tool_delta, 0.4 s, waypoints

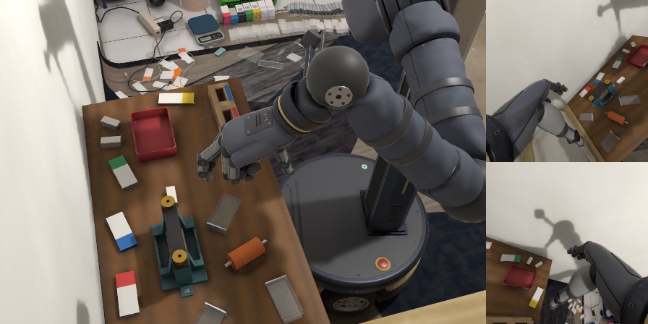R -208 625 943, 0 100 0, -100 0 -1, 96, tips 15 -12 123, 21 106 124, 4 106 125, -13 107 122, -28 104 102. L 3 631 484, 0 100 0, 100 0 1, 96, tips 15 12 123, 23 -106 124, 6 -106 125, -10 -40 72, -22 -38 68. Camera 1029, 0 79 62, 100 1 0

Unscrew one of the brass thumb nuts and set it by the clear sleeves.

R493497500 L501493511500500505487t500488501i500515501m500512500r500499494l501499492
